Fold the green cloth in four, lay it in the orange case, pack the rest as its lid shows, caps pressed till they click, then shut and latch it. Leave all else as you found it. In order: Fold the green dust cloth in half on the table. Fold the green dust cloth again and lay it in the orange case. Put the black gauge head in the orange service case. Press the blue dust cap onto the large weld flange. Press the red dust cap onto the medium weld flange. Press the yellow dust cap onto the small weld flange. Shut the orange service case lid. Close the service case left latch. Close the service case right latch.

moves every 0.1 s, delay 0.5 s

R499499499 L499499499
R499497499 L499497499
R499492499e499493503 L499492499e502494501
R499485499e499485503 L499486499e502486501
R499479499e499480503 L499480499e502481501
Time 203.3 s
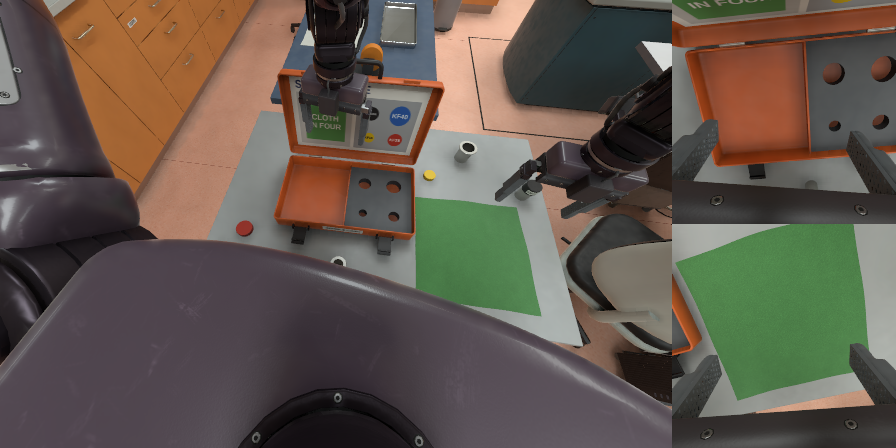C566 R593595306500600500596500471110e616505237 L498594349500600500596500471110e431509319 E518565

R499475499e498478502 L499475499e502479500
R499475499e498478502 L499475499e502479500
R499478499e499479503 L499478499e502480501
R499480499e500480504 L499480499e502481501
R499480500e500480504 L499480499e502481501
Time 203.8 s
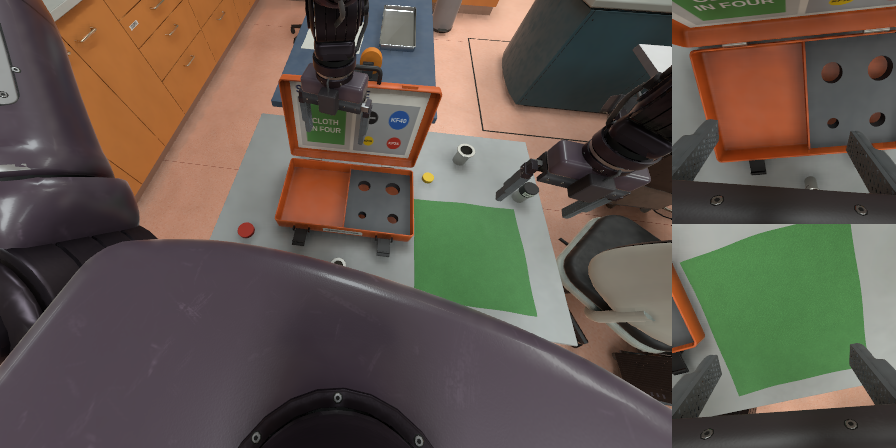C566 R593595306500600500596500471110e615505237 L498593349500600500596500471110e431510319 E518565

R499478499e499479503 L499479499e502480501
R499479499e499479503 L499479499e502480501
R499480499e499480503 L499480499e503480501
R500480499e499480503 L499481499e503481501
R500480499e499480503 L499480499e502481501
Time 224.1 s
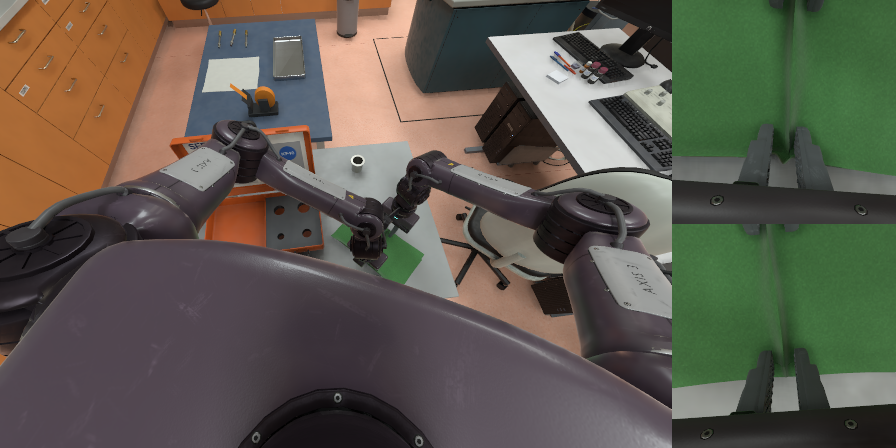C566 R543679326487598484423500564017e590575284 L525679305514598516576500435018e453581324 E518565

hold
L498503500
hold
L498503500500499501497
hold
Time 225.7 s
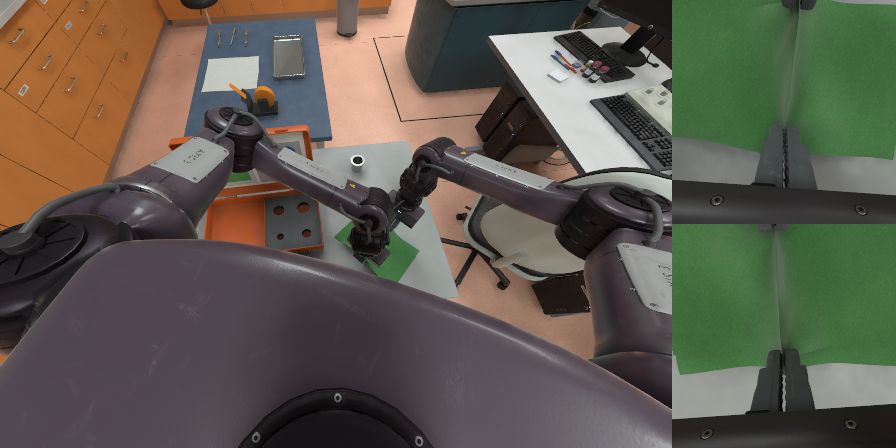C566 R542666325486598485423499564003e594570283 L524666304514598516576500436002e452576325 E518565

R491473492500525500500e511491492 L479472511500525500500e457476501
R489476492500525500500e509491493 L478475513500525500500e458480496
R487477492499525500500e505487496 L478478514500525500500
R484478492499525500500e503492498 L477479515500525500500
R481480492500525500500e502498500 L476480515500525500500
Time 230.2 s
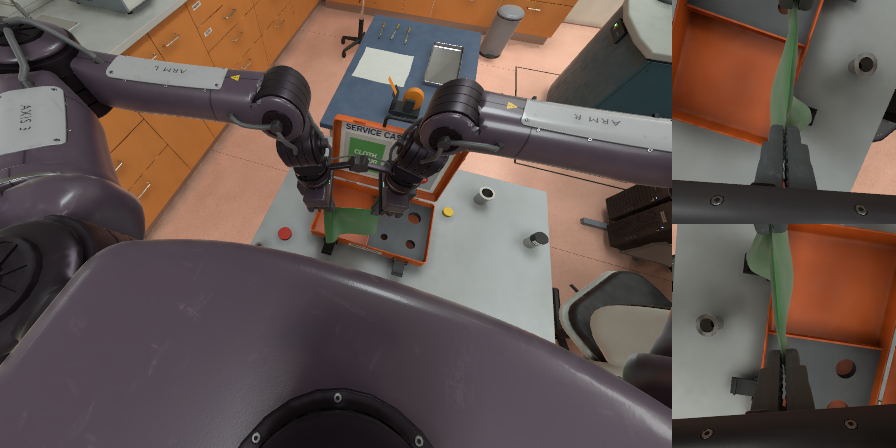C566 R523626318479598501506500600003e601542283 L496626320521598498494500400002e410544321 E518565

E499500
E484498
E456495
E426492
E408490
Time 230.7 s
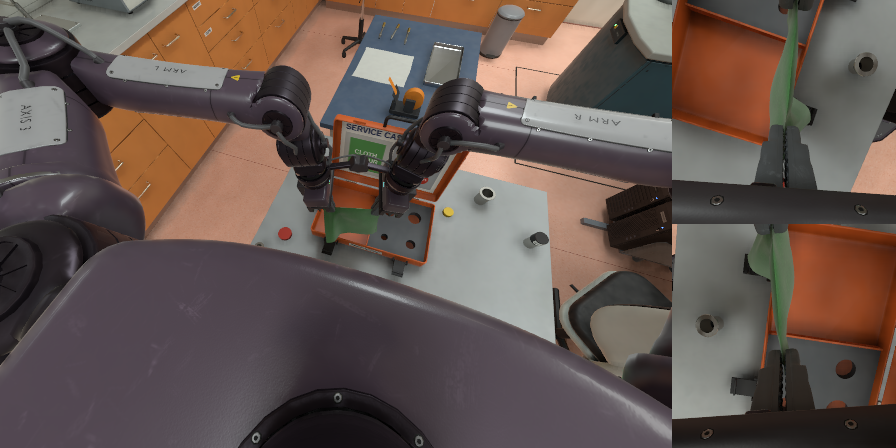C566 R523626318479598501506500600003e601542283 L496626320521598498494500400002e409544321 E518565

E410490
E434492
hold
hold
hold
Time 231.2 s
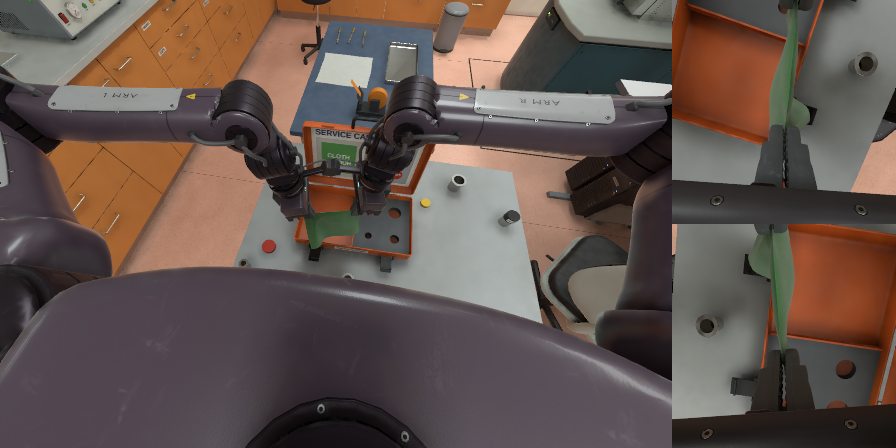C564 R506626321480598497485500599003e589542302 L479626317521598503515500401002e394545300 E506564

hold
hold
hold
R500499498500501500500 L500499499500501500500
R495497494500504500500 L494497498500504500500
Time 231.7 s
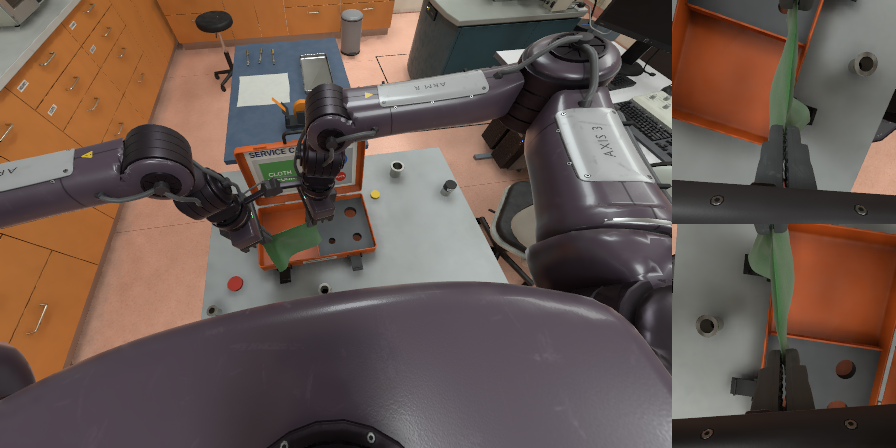C562 R482627318481598491458500591003e567542323 L457627307519598508542500409002e381545267 E490562

R490497490500508500500 L487496497500508501500
R487499488500511500500 L483499497500511501500
R487502488500512501500 L483503499500512500500
R491507491500511501500 L489507502500511500500
R497509496500508500500 L495509504500508500500
R500506500500504500500 L499506503
L501501501501501501500
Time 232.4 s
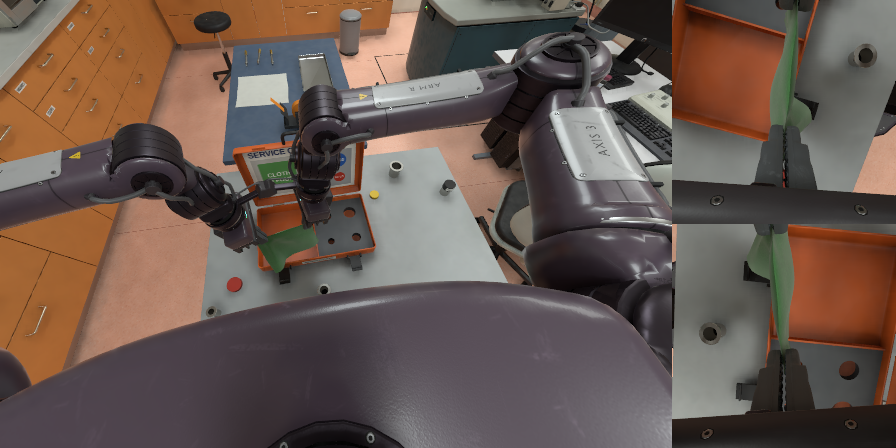C562 R480626316481598492464500593003e565543324 L454626306519598507536500407002e379545264 E490562

L501499499
hold
hold
hold
L502499500
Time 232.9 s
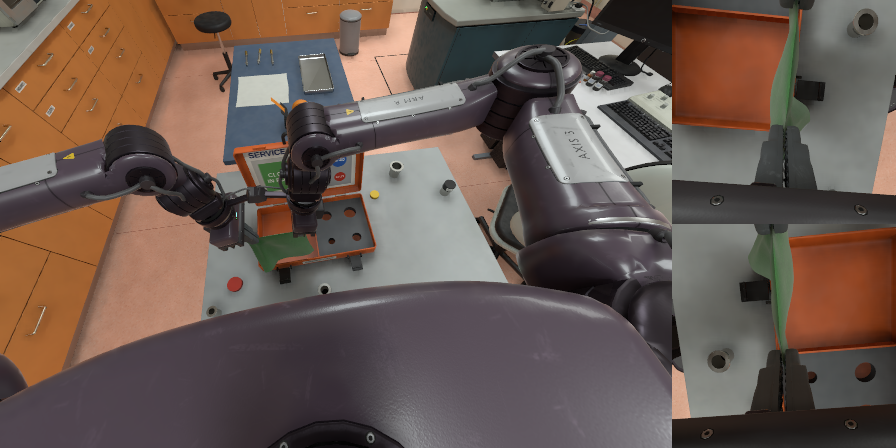C562 R476629313479598496480500598003e561546324 L449630307521598503520499402002e378546261 E490562

R502499500 L502498500
hold
hold
hold
hold
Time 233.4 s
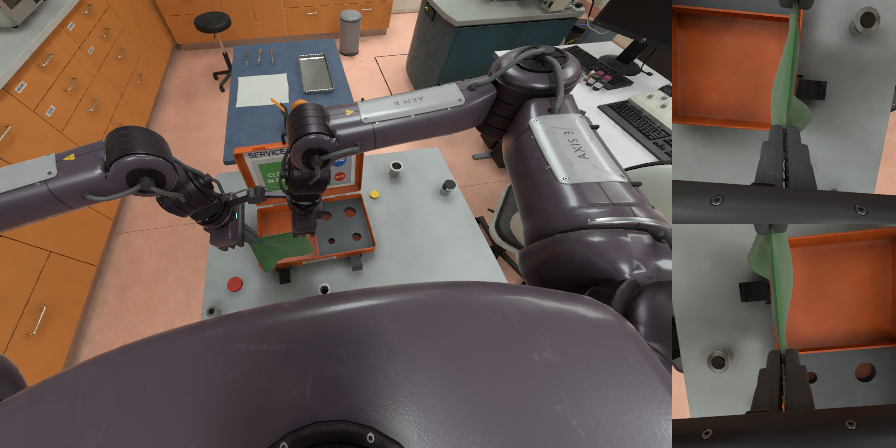C562 R475629313479598496480500598003e561546325 L448629308520598504520500402002e378546261 E490562

hold
hold
R501512500 L501512500
R501524501 L500524502
R500529504 L500528505
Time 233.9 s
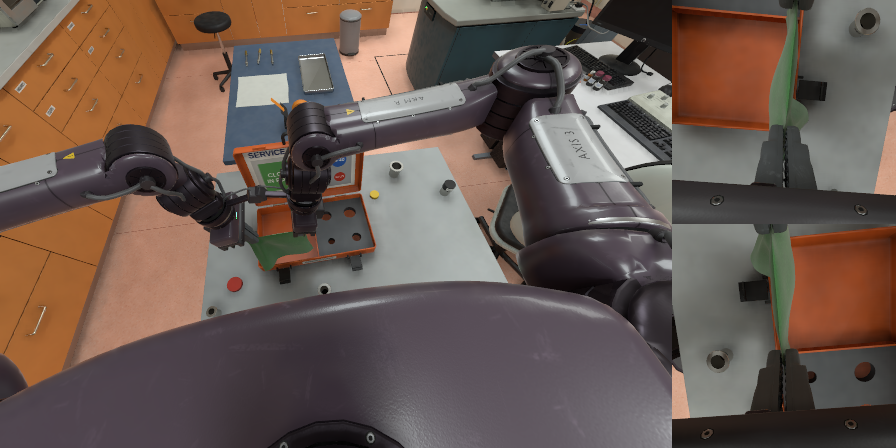C562 R476629313479598496480500598003e561546324 L449629308520598504520500402002e378546261 E490562

R499529508 L499529507
R498528512501500500500e494511500 L498528511501500500500e506509509
R498526516503501501500e493509500 L498526516502500500500e507508510
R497524519504501501500 L497524520504499501500e508510511
R497523522504501501500 L497524521504499501500e508510511
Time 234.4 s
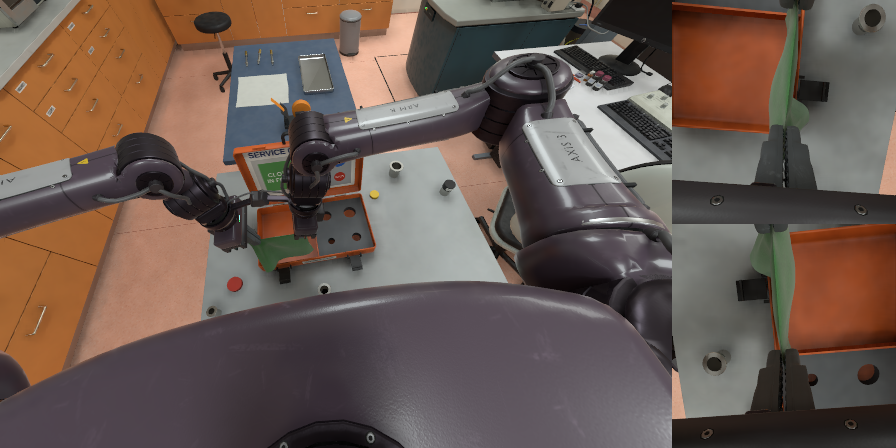C562 R475635314480598496480500598003e561549325 L448635308520598504520500402002e378548263 E490562

R497523522504501501500 L497523522504499501500
R497523522504501501500 L497522522505499501500
R497522522505501501500 L497522522505499501500
R497521521505501501500 L496521521504499500500
R498520520503501501500 L497519521504500500500
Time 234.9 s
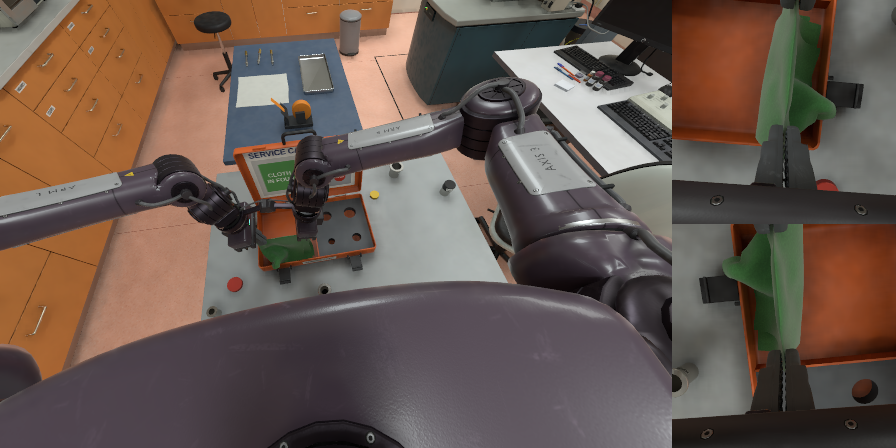C562 R474651321479598499481497598003e557556324 L447650316520598507520503402002e381554267 E490562

R497518521503501501500 L497518520504500501500
R497518521503501501500 L497518520503499501500
R497518520503500501500 L497518520503499501500
R498517518503500501500 L497516519503499501500
R498513516503501501500 L497514515
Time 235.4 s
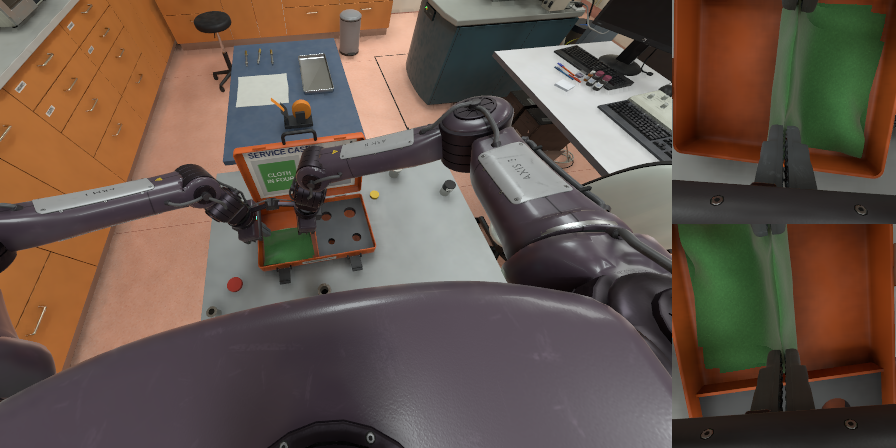C562 R471664334478597506483490598003e553562323 L444663329518597514522510403002e385560272 E490562

R499507509 L499507508502500500500
L501501502
hold
hold
hold
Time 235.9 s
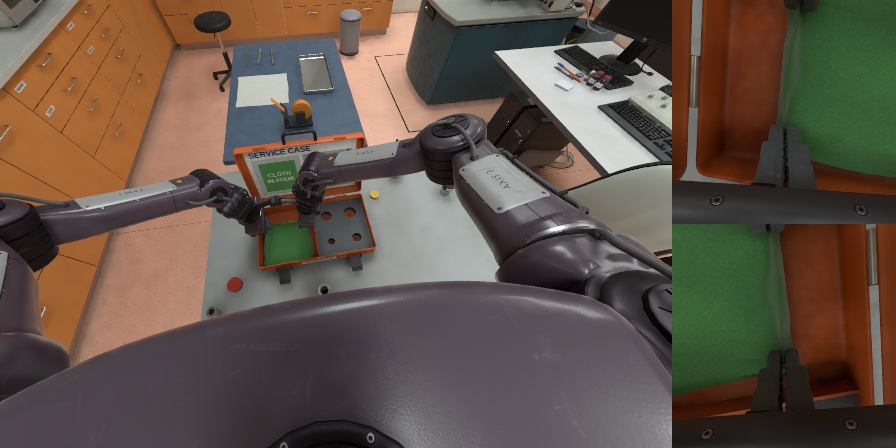C562 R469674345477597511484485597003e548568321 L442674340517597520523516404002e391566277 E490562

R501499499500500500519 L501499499500500500520e503497504
L501498499e503498504
L501498499
hold
hold
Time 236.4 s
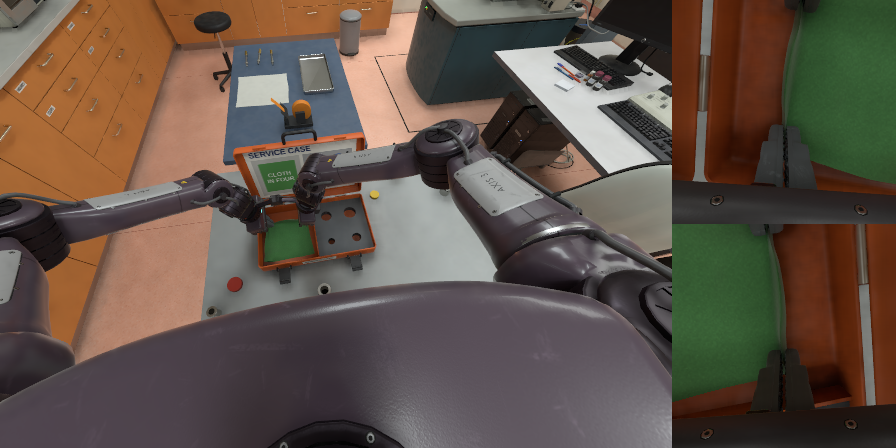C562 R468676348476596513484483597003e546570321 L441676343517596521523517404002e392567278 E490562

hold
hold
hold
R501488501e500492502 L500489501
R501476502e501483505 L500477502
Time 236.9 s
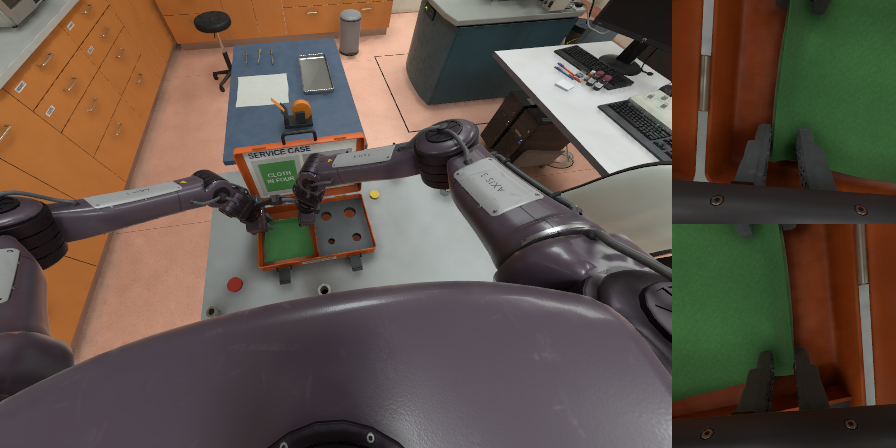C562 R468676348476596513484483597022e546570321 L441676343517596521523517404022e392566278 E490562

R502466498500498499500e507480505 L502468500
R506461493500496498500e511478505 L505465494499500500500
R514455495500493497500e515473505 L516465489
R521453499499489496500e517468504 L528468485498500501500
R527454504499486495500e516467503 L537473481497501501500
R531456508500485494500e517468500 L542480478496501500500
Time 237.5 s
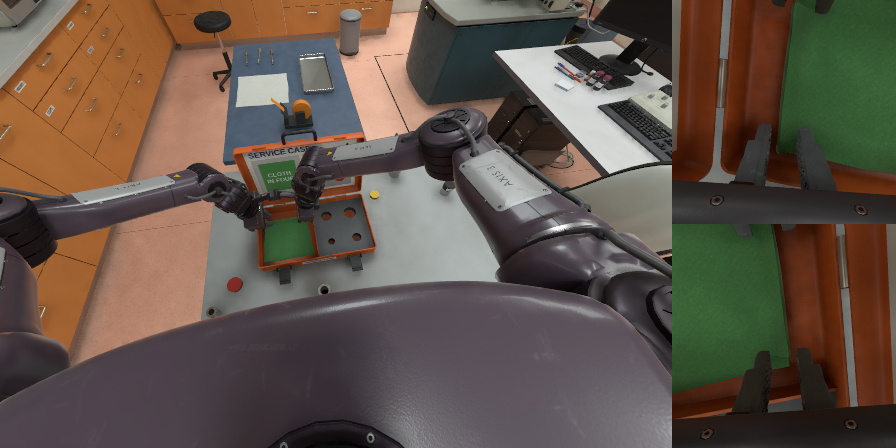C562 R468669348476596513484483597022e547565322 L441669343517596521523517404022e391564277 E490562

R533458511500484493500e516467498 L544484477496501500500
R534459513500483493500 L545487476497501500500
R534460516501483493500 L546489476497501500500
R535462517502483493500 L546491475496501500500e528500521
R535463520502483492500 L546491476496500500500e531500521
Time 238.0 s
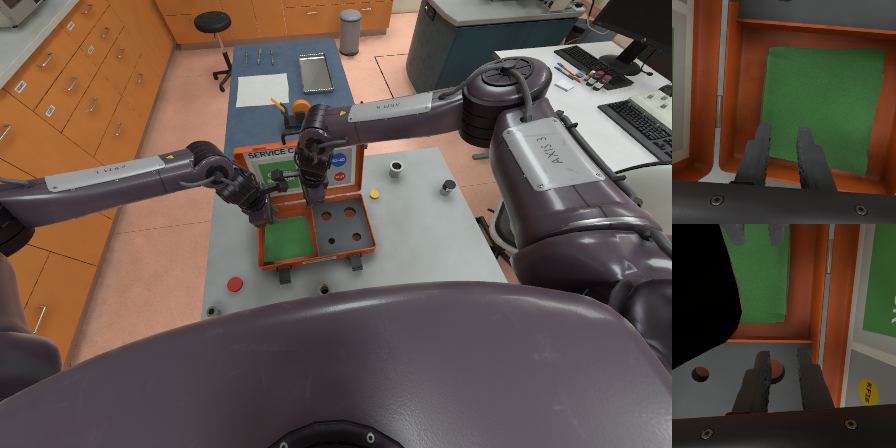C562 R478645349481598509465485592022e556549325 L454652336517597518522514403022e390556278 E490562

R534463522502483492500 L545493476497500500500e534501520
R533464524503483493500 L544495476497501500500e535503518
R532465527504484493500 L541495478498501500500
R530468531504485493500 L532496481498500500500
R526471535504486494500 L522498486
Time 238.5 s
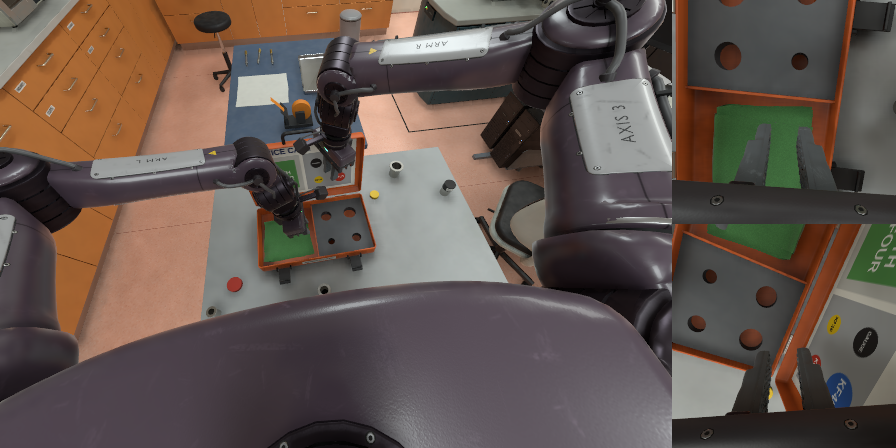C562 R496623358492599507435489576022e565532322 L479646324517598511521507402022e401556288 E490562

R517477538505487495500 L511499493
R509483540505488495500
R508482536504490496500
R511477530504491497500
R518470523504492497500
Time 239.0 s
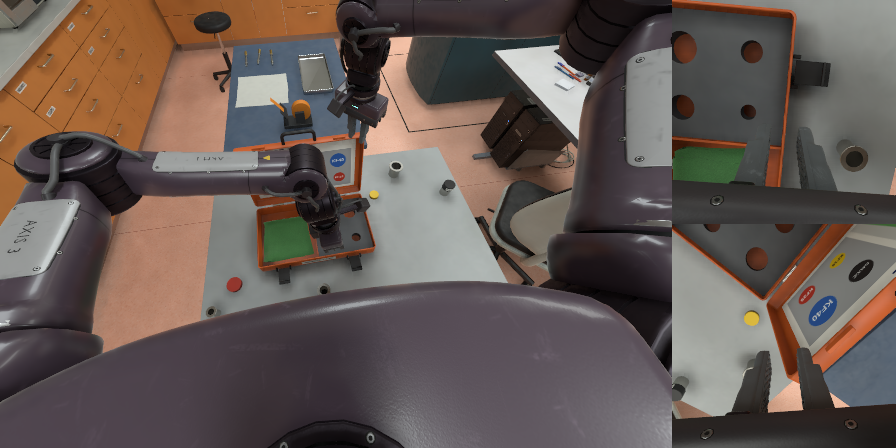C562 R513604374502599513415495552022e567520318 L500644313517598506520503402022e417558297 E490562

R523467516504492497500
R521474508503494498500
R516486501502497499500
R508495499
hold
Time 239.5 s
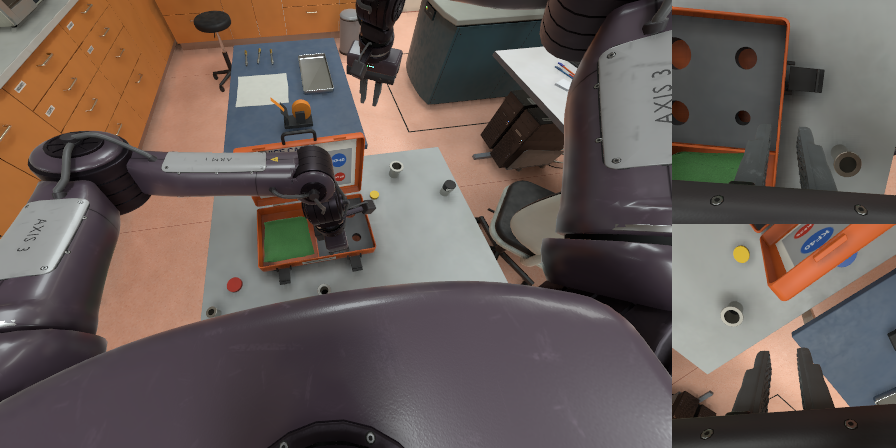C562 R521593394505598521406498533022e559516317 L503644312517598506520503402022e421558298 E490562

R499499499500500499500
hold
R499499497
hold
hold
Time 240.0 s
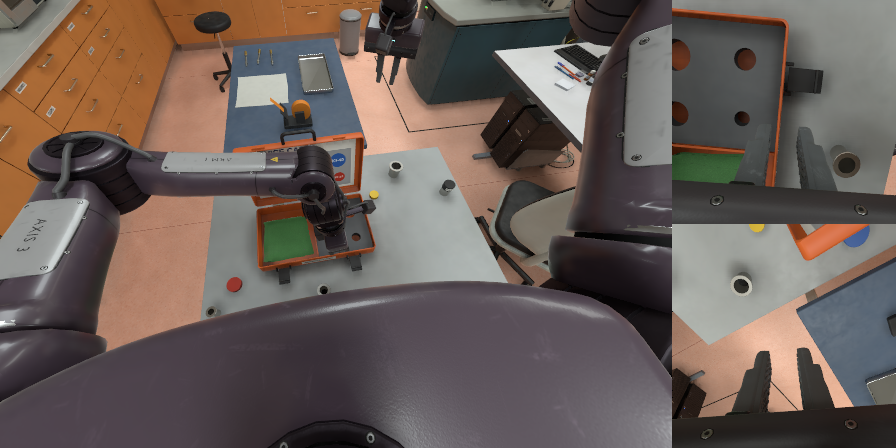C562 R529583398506597525403499525022e561512315 L502644312517598506520503402022e420558298 E490562

R499499497
L498499498
R499499497
hold
hold
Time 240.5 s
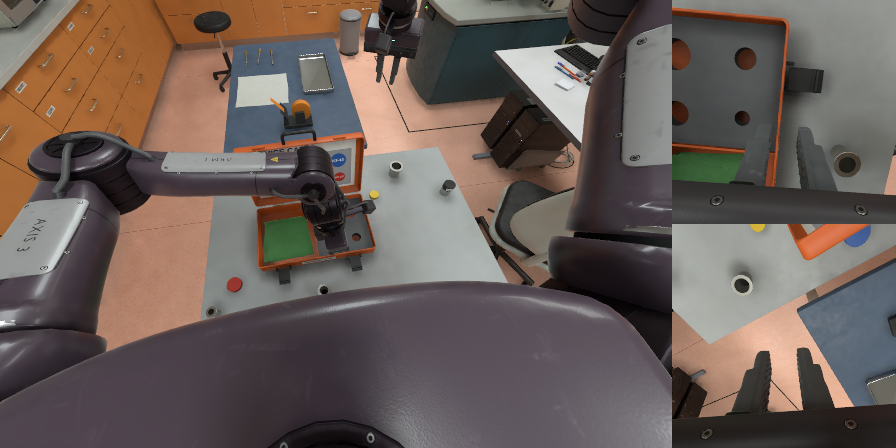C562 R529583398506597525403500525022e561512315 L503644312517598506520503402022e420558298 E490562

L500500499
R505504497500502500540
R514511494499505500540
R524518490498510501540e514506501
R532524488497514502540 L500499499
R537528487496518502537
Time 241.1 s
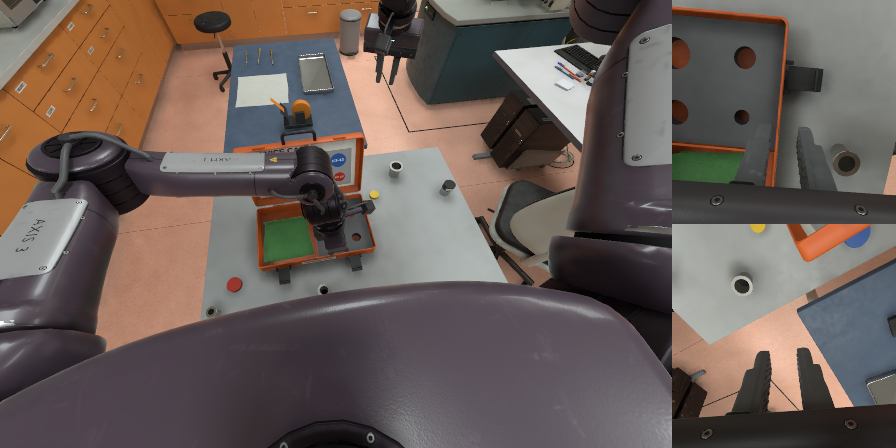C562 R529583398506597525403500525022e561512315 L502644312517598506520503402022e420558298 E490562

R539530487496521502500
R538531487496523503500
R537531487495524504500
R537530488495525504500
R535529489496525504500
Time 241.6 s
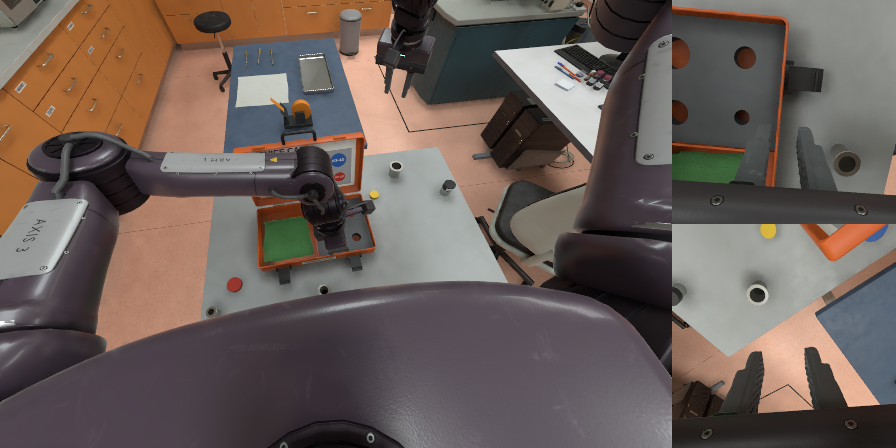C562 R539591395508597521408500539042e569514315 L502644312517598506520503402022e420558298 E490562

R534529489497524504500
R534529489497525505500
R533528490498525505500
R533529491499525505500
R533530492499525505500
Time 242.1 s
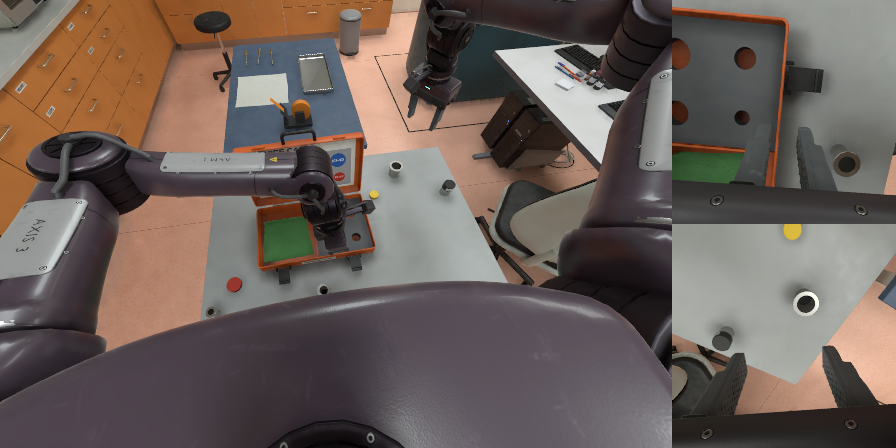C562 R560608389508599508434500575064e581524315 L502644312517598506520503402022e420558298 E490562

R534532492499524506500
R534533493500523506500
R534533493501523505500
R531533494501521504500
R529534495501518504500
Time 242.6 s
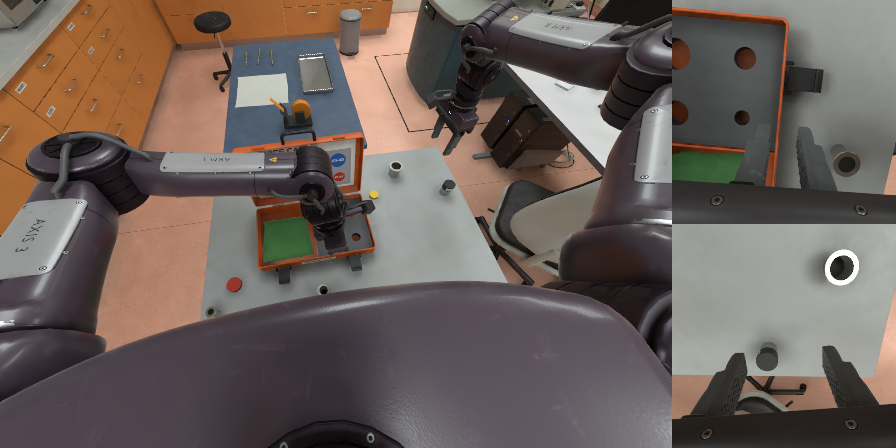C562 R579625385501600500477500597064e591535313 L502644312517598506520503402022e419558298 E490562

R523531496501514503500e495521503
R514524497501510502500e493516502
R506514498501506501500e493512502
Re494507502
R498500497
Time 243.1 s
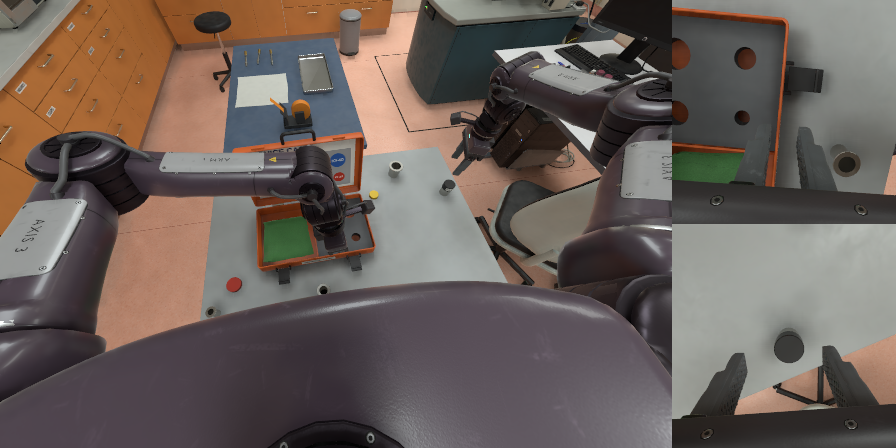C562 R598644383490600502521500598064e597548311 L502644312517598506520503402022e419558298 E490562

hold
R499499498
hold
hold
R495508498
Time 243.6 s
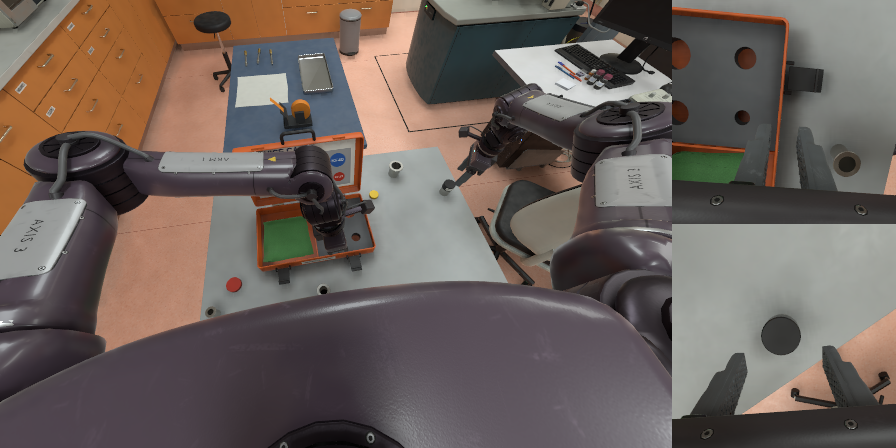C562 R606656382487599504537501593064e597555311 L502643312517598506520503402022e419558298 E490562

R491518498
R491522499
R493522499
R496519499
R497514499
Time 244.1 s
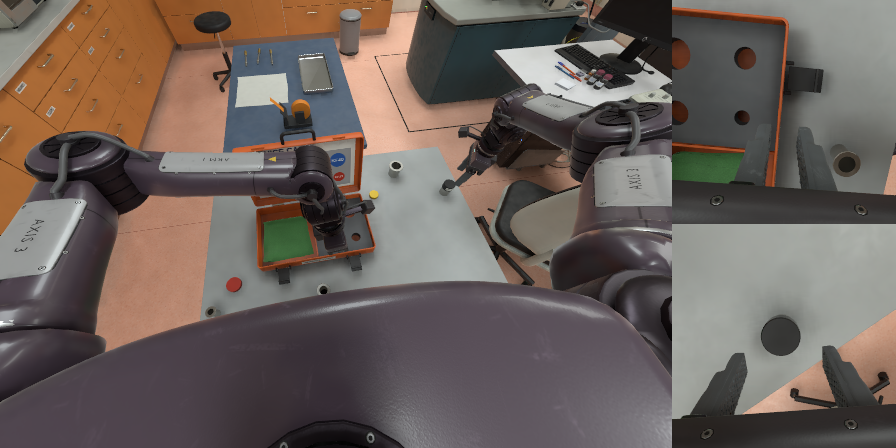C562 R606656382487599504537501593064e596555311 L502643312517598506520503402022e419558298 E490562

R498506498
R498500497501500500500
hold
hold
hold
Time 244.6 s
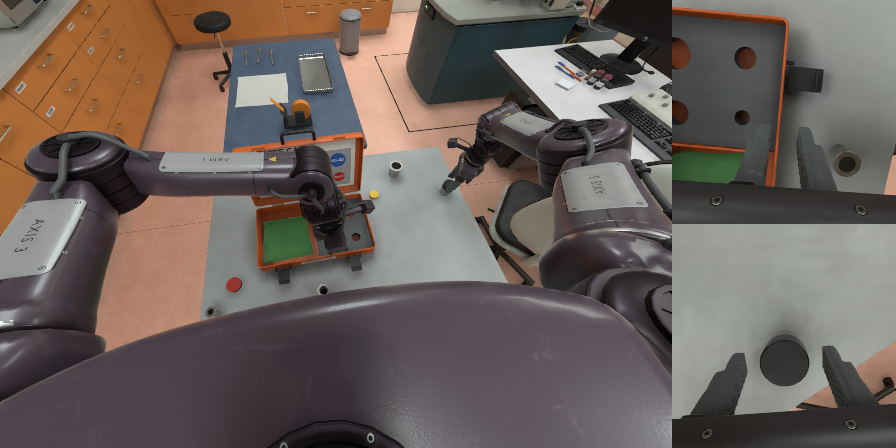C562 R602668383487599504537501593064e590564313 L502643312517598506520503402022e419558298 E490562

hold
hold
R498497498
hold
hold
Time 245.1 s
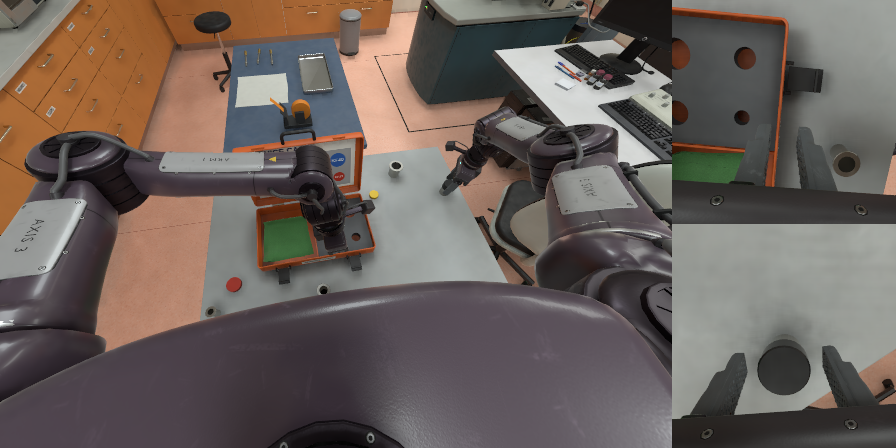C562 R602670383487599505537500593064e589565313 L502643312517598506520503402022e419558298 E490562

hold
R499499497500500500460
R499499497500500500460
R498498496500500500460
hold
R499498497500500500460
R499498498500500500460
R499498497500500500490
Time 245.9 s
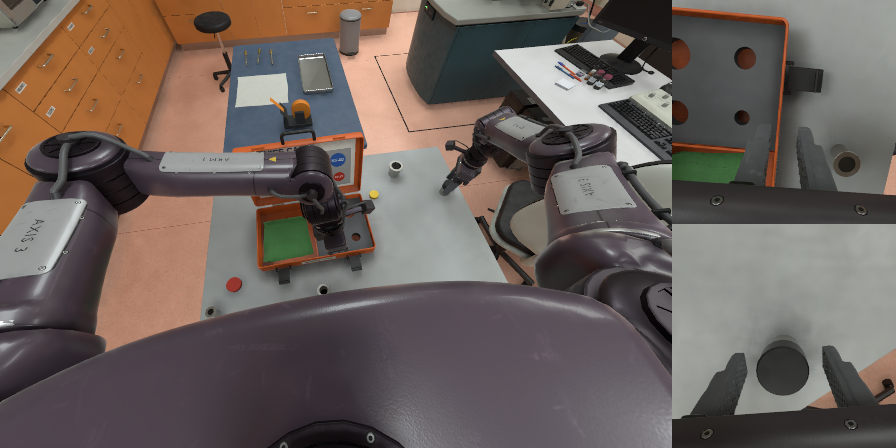C562 R602670383487599505537500593064e589565313 L502643312517598506520503402022e419558298 E490562

R499498497500500500490
R499498497500500499490
hold
hold
hold
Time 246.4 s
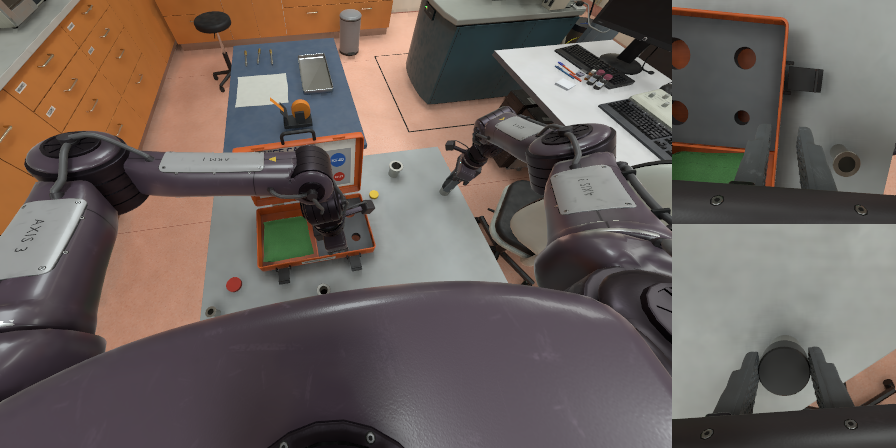C562 R602670383487599505537501593041e589565313 L502643312517598506520503402022e419558298 E490562

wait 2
R499493497
R499482496
R491475491500499500500
R476473484501497501500
R463476479500495501500
R455481477500494500500
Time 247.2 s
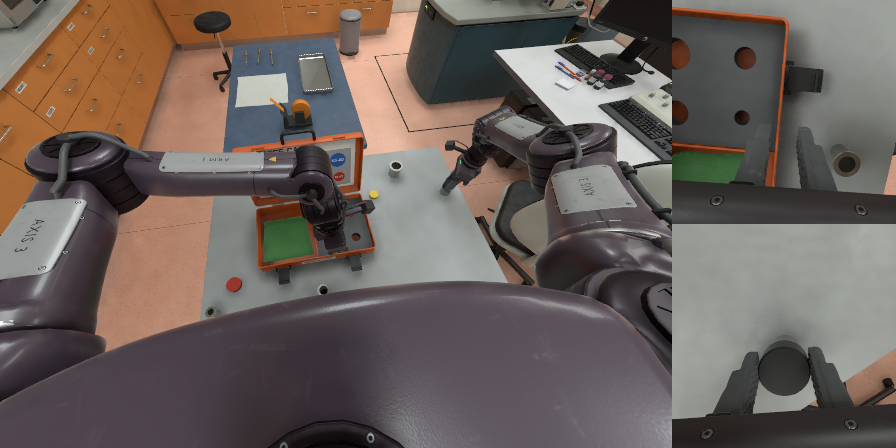C562 R602670383487599504537501593041e589565313 L502643312517598506520503402022e419558298 E490562

R450486477500494500500
R449489478500494500500e504492498
R449492480499493500500
R448493481499492501500
R447494481500492501500
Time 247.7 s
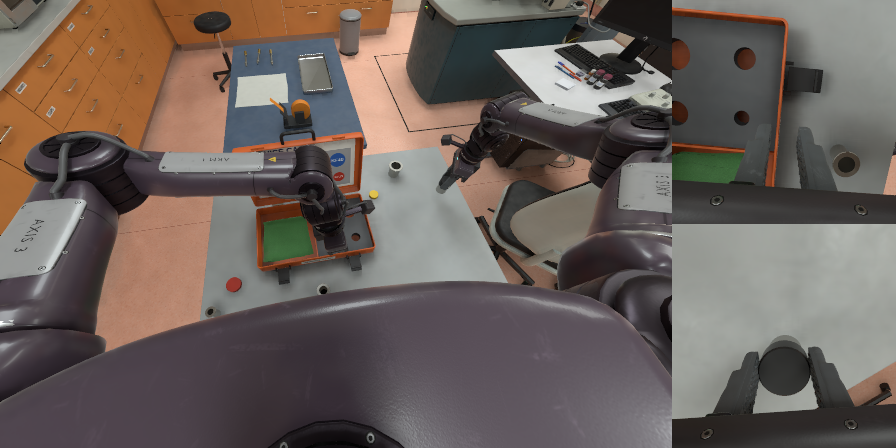C562 R590658377487599504532500595041e602554307 L502643312517598506520503402022e419558298 E490562

R447495481500492500500
R448496483500492500500
R447497485500491500500e477499519
R446497486500491501500
R446496487500492501500
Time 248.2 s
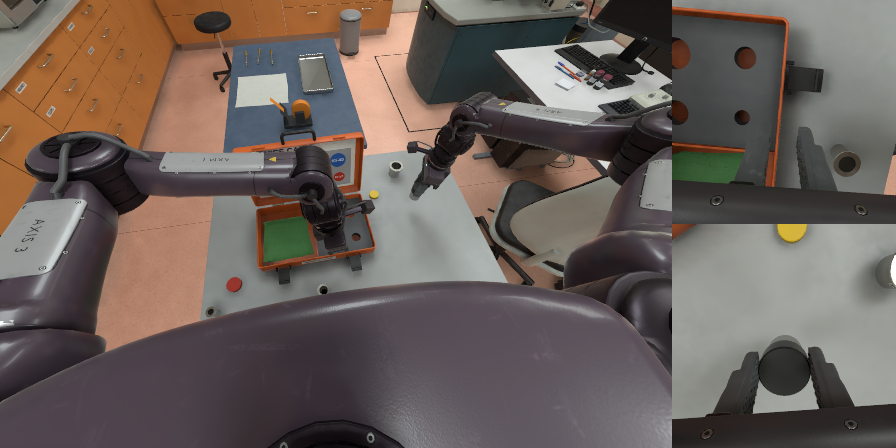C562 R563653365486599502519500598041e605551304 L502644312517598506520503402022e419558298 E490562

R447498487500493500500
R446498490500493500500
R445499491500492500500e459503519
R445499491500493500500e458502516
R447500493500494500500e455504514
